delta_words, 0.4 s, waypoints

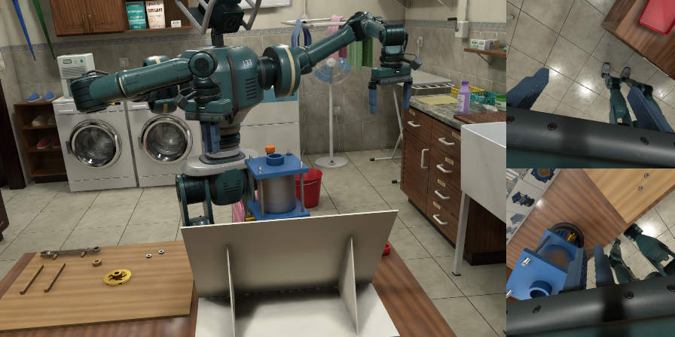R -123 315 1093, 0 100 -1, -88 1 47, 12. L 396 296 1353, 0 100 0, -92 0 -39, 110. Base. Camera 1463, -2 33 95, 100 6 0

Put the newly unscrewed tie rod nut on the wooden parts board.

R left 80 down 108 away 33 cw 29 close 12 L up 1 tipaway 0 B500500500
